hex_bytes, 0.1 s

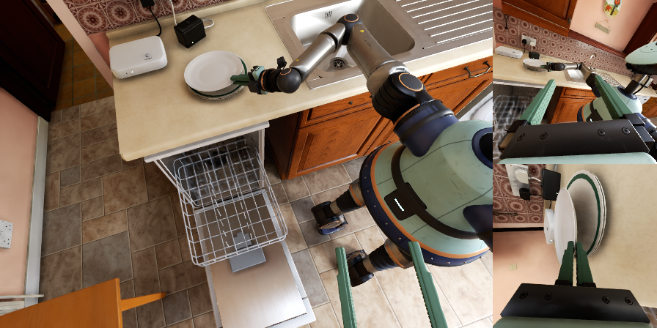R -76 652 645, -72 46 51, 38 89 -26, 5. L 156 373 41, 2 7 100, 90 -43 1, 80. Camera 1148, -5 90 44, 100 6 0

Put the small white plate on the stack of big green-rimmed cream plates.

84880484C802812808FE5800800800800800800000
